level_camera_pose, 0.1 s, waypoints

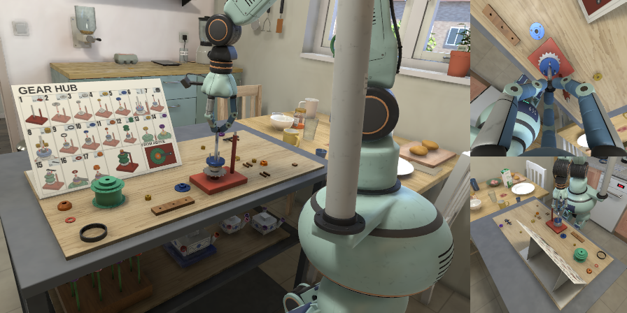R -30 272 854, -1 100 0, 48 0 88, 12, tips 0 -11 146, 13 8 147, -14 8 147. Base. Camera 466, 3 39 92, 100 -8 0
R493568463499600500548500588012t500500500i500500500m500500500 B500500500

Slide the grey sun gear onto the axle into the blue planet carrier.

R493569463500600500548500588000t500510495i485492492m514493493
